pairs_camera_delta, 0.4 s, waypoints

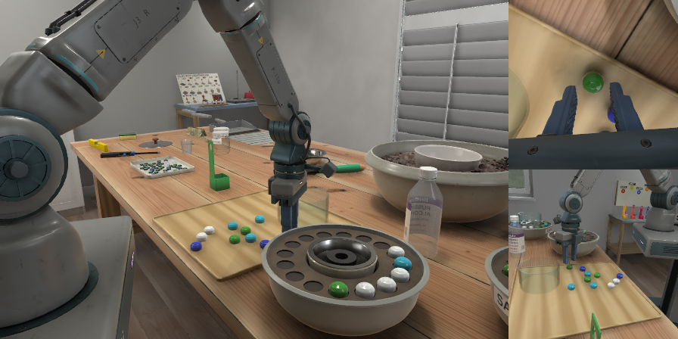R 79 129 836, 2 96 26, -39 25 -89, 34. Camera 398, -2 -96 -27

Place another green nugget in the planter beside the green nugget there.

position x=+1 y=+25 z=+7 rotation rx=+0.3 ry=+0.1 rz=-0.1
